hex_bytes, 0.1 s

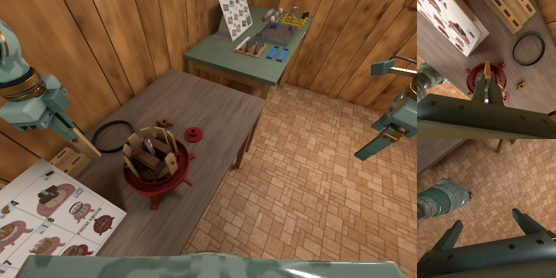R 376 307 234, -1 100 1, 72 0 69, 110. L -335 314 259, 0 100 1, -11 -1 99, 9. Base. Camera 630, 0 80 61, 100 0 0

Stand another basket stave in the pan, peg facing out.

8008008008008008000006E17BB7B17F77FD8CCFFF800800800
